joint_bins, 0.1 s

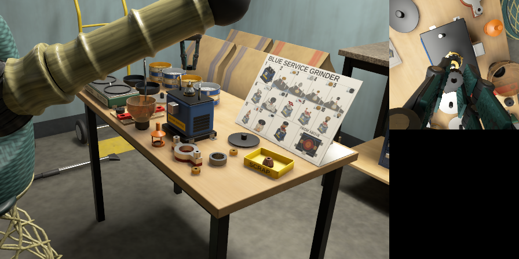R joints 120 35 70 100 -67 -84 -166, 738 -96 268, 0 -1 -100, -71 71 -1, 20. Torso joints 557. Base. Camera -152 -1059 611, 63 66 -41, 73 -68 2

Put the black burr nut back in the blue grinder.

128 127 128 128 128 128 125 38 128 128 128 128
